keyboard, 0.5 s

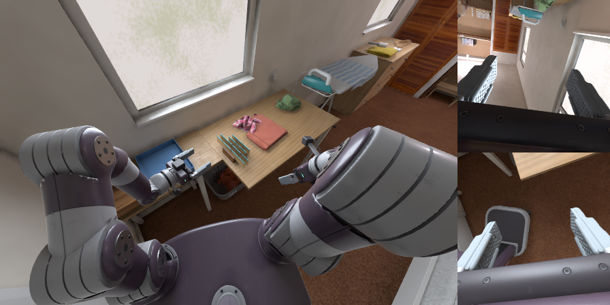R 244 507 288, -21 92 32, 87 2 50, 94. L -119 510 365, 66 18 73, -74 1 67, 94. Base. Head -12 52. Camera 839, 0 79 61, 100 0 0

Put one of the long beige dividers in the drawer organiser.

R> d2 f1 w1 L> d2 w1 B 69 -106 -12.9
